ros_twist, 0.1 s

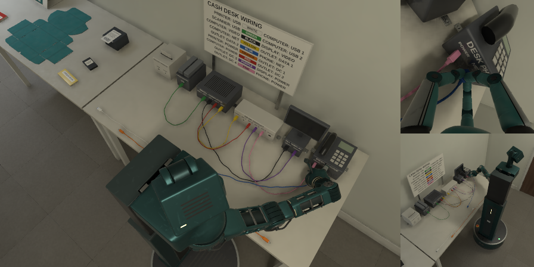R 292 622 55, 4 79 -61, 88 26 39, 4, tips 0 -14 151, 2 1 145, -13 7 151. Base. Camera 221 -150 1292, -35 40 -85, 78 63 -3

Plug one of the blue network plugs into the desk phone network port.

twist: {linear: {x: -0.004, y: 0.006, z: -0.010}, angular: {x: 0.00, y: 0.00, z: 0.00}}
gripper: {position: 0.025}
thumb: {thumb_x: 0.000, thumb_y: 0.011, thumb_z: -0.011}
index: {index_x: -0.012, index_y: -0.011, index_z: -0.011}
middle: {middle_x: 0.010, middle_y: -0.010, middle_z: -0.020}
cmd_vel: {linear: {x: 0.000, y: 0.000}, angular: {z: 0.00}}
